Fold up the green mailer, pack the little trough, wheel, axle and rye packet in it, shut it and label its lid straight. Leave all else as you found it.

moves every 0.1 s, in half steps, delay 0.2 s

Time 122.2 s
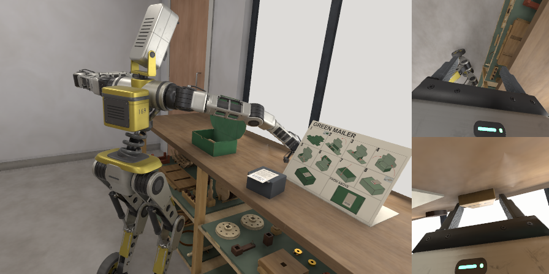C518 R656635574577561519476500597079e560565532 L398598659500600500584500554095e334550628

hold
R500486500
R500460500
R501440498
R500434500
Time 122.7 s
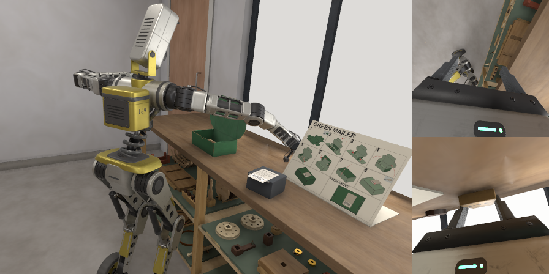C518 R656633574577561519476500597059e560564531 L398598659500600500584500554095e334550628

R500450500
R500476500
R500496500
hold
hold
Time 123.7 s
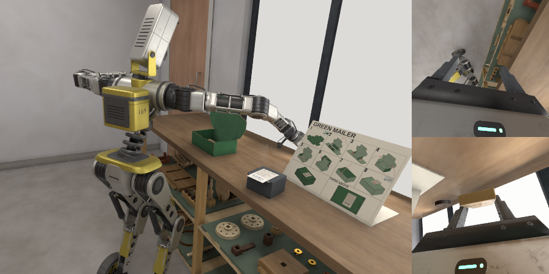C518 R641619578573568508492496600059e561553520 L398598659500600500584500554095e334550628

R395478494509534521500e495484474
R395472479509532521500
R394468470509532521500
R393470466511532521500
R394468464511532521500
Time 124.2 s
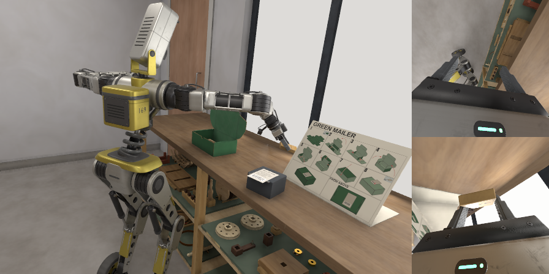C518 R613613575560580494523489597059e560550512 L398598659500600500584500554095e334549628

R394468464510534523500
R394468468510534523500
R393470477509532521500
R394472487509532521500
R396476510509534521500
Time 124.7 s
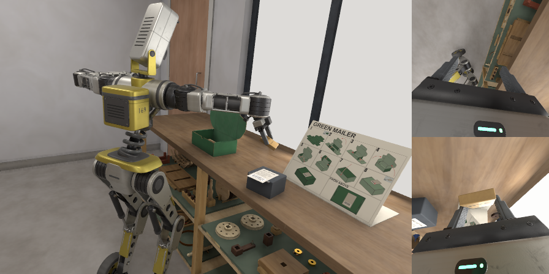C518 R588605568543590489550487586059e558549503 L398598659500600500584500554095e334549628

R398480532510534519500
R399482547508534518500e513480556
R398484553508534518500e514474565
R400482556510534519500
R398484555510534519500
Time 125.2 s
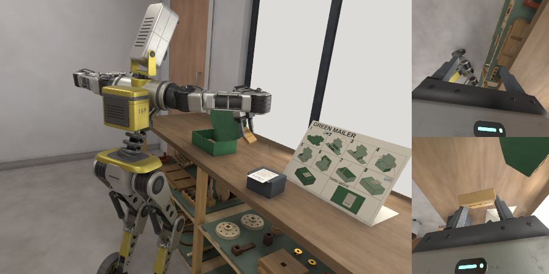C518 R560599574523596487575490565059e560547508 L398598659500600500584500554095e334550628

R398484555510536519500
R405484554510532519500
R440490535506520513500
R476496512
hold
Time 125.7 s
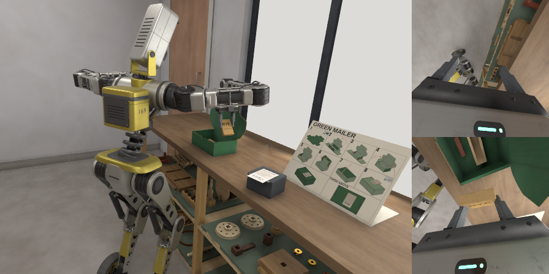C518 R535595588505600492592499540059e561542525 L398598659500600500584500554095e334550628

hold
B500500499
B496500494
B489500484
B481500473
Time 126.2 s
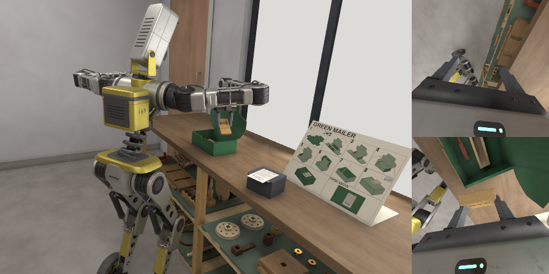C518 R534595588504600492592500538059e561542527 L399598660500600500584500554095e334550628

L501498498 B473501462
R501500498 B466502451
B461502442
L501500498 B456502435
R501500498500502500500 B452503430
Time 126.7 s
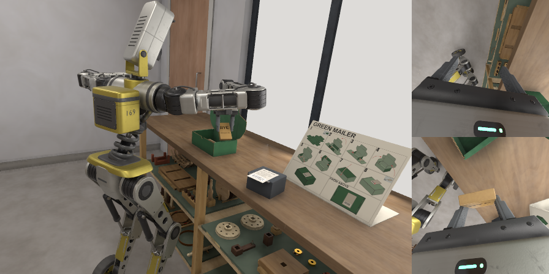C518 R533595563502600491597500525059e553542503 L408598652500600500591500542095e339550629

R499498497 B448504425
Re498490499 B447504422
L500500500 B446504421
B447504422
B449504424
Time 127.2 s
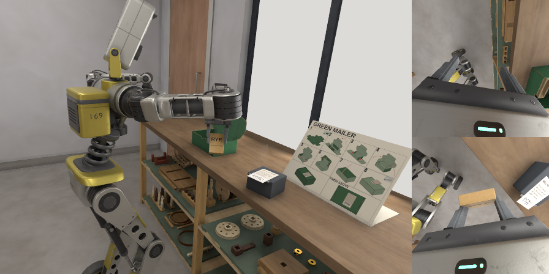C518 R519595512500600491600500497059e523541450 L424598631500600500599500515095e351550629

B452503429
B455503435
B460502442
L499500502 B466502450
L499500502 B473501460
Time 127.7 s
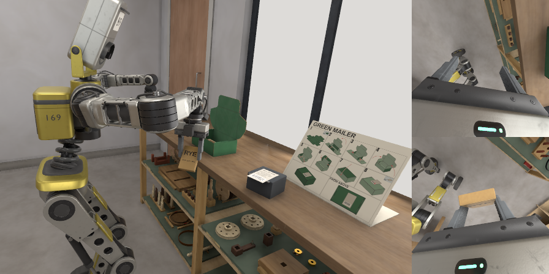C518 R493595468497600492596500471059e479541406 L433598609500600500599500489095e363550626

B481500471
R501500503 B489500483
R503500503 L499502502
hold
R501500503500498500500
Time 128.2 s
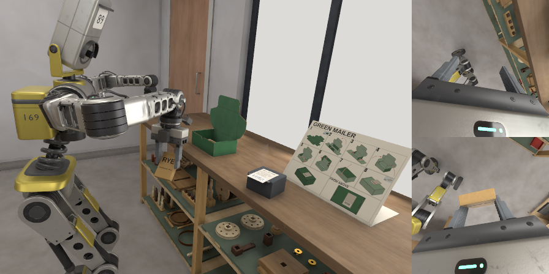C518 R479595452497600492592500460059e453541390 L435598599500600500597500477095e368550623

hold
hold
hold
hold
B502500497
B509500489
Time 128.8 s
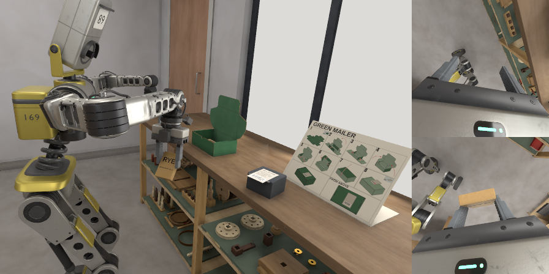C518 R479595453497600492592500461059e454541390 L435598599500600500597500477095e367550623

B518500479
B527499468
B535499458
R501500498 L503500499 B542498448
B548497440
